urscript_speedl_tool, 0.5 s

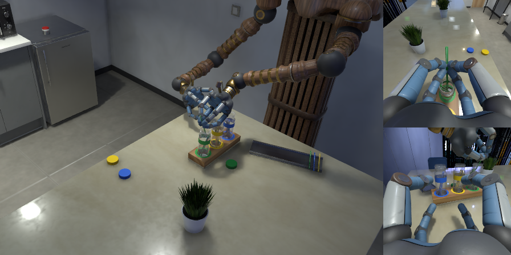R 134 994 1567, 53 0 -85, -60 70 -38, 97, tips 0 -58 179, 59 0 179, 0 58 179, -59 -1 179. L 102 898 1292, -59 39 -71, -72 -64 24, 7, tips 0 14 177, 14 -1 177, 1 -13 177, -13 1 176. Base. Camera 1123, 3 58 81, 100 -6 0

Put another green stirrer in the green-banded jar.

speedl(in_tool([0.000, 0.000, 0.000, 0.00, 0.00, 0.00]), a=5) # right
rq_move(128) # right
set_thumb([0.000, 0.000, 0.000]) # right
set_index([0.000, 0.000, 0.000]) # right
set_middle([0.000, 0.000, 0.000]) # right
set_ring([0.000, 0.000, 0.000]) # right
speedl(in_tool([-0.016, -0.017, -0.001, 0.00, 0.00, 0.00]), a=5) # left
rq_move(237) # left
set_thumb([-0.002, 0.019, 0.006]) # left
set_index([0.022, -0.012, 0.008]) # left
set_middle([0.011, -0.020, 0.009]) # left
set_ring([-0.018, 0.011, 0.006]) # left
set_base([0.000, 0.000, 0.000])
